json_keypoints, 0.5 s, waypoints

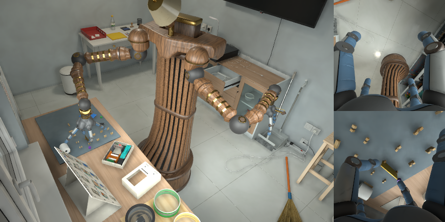R 625 -276 58, 10 -3 -99, 27 96 0, 82, tips 0 -51 179, 146 0 158, 0 51 178, -146 0 157. L -153 714 210, 0 -1 -100, 66 75 0, 195, tips 0 110 179, 110 0 179, 0 -110 179, -110 0 179. Base. Camera 1322 837 1279, -66 -42 -62, -58 82 6
{"right": {"points": [612.7, -272.9, 177.6, 610.8, -325.2, 58.1, 638.8, -226.8, 58.4], "thumb": [0.0, -50.8, 178.8], "index": [146.0, -0.1, 157.5], "middle": [-0.2, 51.1, 178.5], "ring": [-146.1, -0.1, 157.3]}, "left": {"points": [-152.9, 714.7, 330.4, -81.7, 795.0, 210.1, -223.8, 633.1, 210.8], "thumb": [0.0, 109.7, 178.9], "index": [109.8, 0.0, 178.8], "middle": [0.0, -109.8, 178.8], "ring": [-109.8, 0.0, 178.8]}, "base": [0.0, 0.0, 0.000]}

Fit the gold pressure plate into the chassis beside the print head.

{"right": {"points": [612.7, -272.7, 166.0, 611.4, -324.2, 46.5, 638.8, -227.6, 46.8], "thumb": [0.0, -48.3, 178.7], "index": [145.7, -0.1, 157.8], "middle": [-0.2, 49.1, 178.4]}, "left": {"points": [-152.4, 714.7, 330.5, -81.4, 795.1, 210.1, -223.5, 633.3, 210.9]}, "base": [0.1, -0.1, 0.000]}
